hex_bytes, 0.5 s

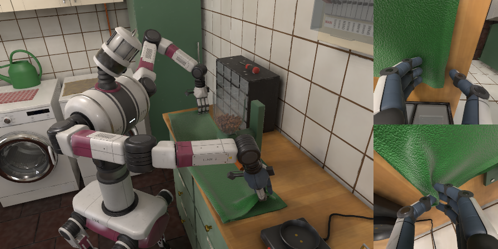R 231 703 732, 34 93 16, 13 -21 97, 3, tips 0 -7 143, 23 6 145, 0 13 147, -23 5 145. L 43 736 1494, 0 100 0, -27 0 96, 55, tips 0 37 145, 23 -36 147, 0 -36 147, -23 -36 147. Camera 1640, -3 49 87, 100 6 0

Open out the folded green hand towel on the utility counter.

800800800800800800FFF8008008008008008008008008008008008007FC7AB8007E98028009F18007A57FA8008337FE8008337FE8008477FE
